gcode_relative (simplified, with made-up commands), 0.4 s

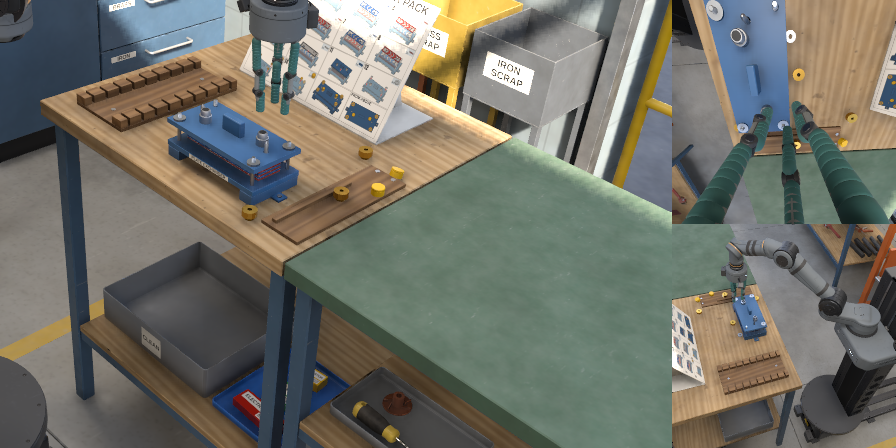R 544 -398 1011, 1 0 -100, 77 64 1, 36. Base. Camera -559 -1476 1812, 64 52 -57, 68 -73 10

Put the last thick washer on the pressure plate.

G91 G1 X35.0 Y92.1 Z-26.5 A-1.2 B2.3 C-28.2 S35.7
